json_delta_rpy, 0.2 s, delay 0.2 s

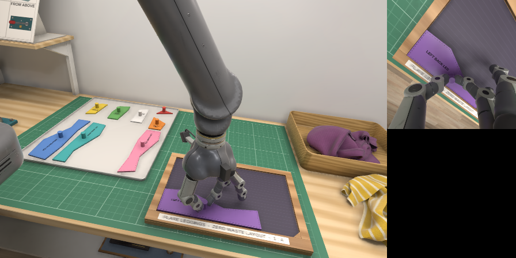R 187 -479 46, 3 -3 -100, 60 -80 4, 8, tips 0 -16 175, 30 94 177, 0 15 177, -30 95 176. Camera -227 -450 485, 86 3 -50, 8 -99 8

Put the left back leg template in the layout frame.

{"arm": {"position": {"x": -1.1, "y": 0.9, "z": -1.4}, "grip": 0.00}}
